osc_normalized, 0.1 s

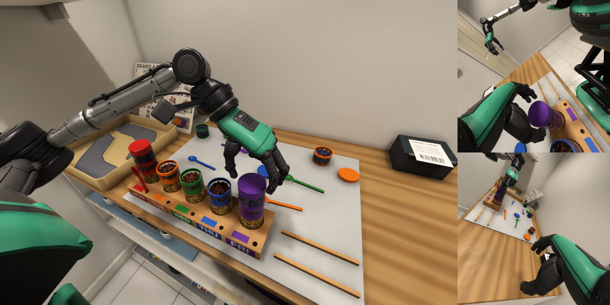R 496 -388 214, 9 24 -97, 36 90 25, 69, tips 15 5 124, 24 89 125, 6 89 126, -10 40 66, -21 40 59. L 368 135 179, 0 -2 -100, -3 100 -2, 64, tips 14 -7 123, 25 -86 125, 5 -86 125, -10 -41 57, -22 -40 52. Base. Head 29 31. Camera 139 43 439, 67 41 -61, 48 -88 -6

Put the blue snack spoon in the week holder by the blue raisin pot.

[0.000, 0.000, 0.000, 0.000, 0.000, 0.000, -0.44, 0.000, 0.000, 0.000, 0.000, 0.000, 0.000, 0.000, 0.000, 0.000, 0.000, 0.000, 0.000, 0.000, 0.000, 0.000, -0.006, -0.001, 0.073, -0.001, -0.001, -0.021, -0.49, 0.003, -0.013, 0.003, -0.001, 0.012, 0.001, 0.001, 0.006, 0.000, 0.000, 0.004, -0.006, -0.006, -0.007, 0.000, 0.000, 0.000, 0.000, 0.000, 0.000]
